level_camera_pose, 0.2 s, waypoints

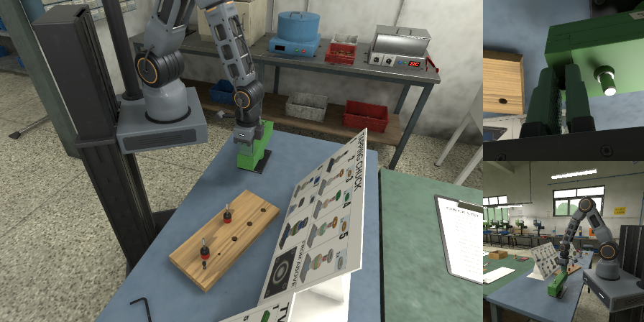R 23 523 704, 0 100 0, 35 0 93, 8. Base. Camera 645, 1 63 78, 100 -1 0
R506631426500600500535500593008 B500500500

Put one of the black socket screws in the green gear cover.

R506631425500600500479500598013
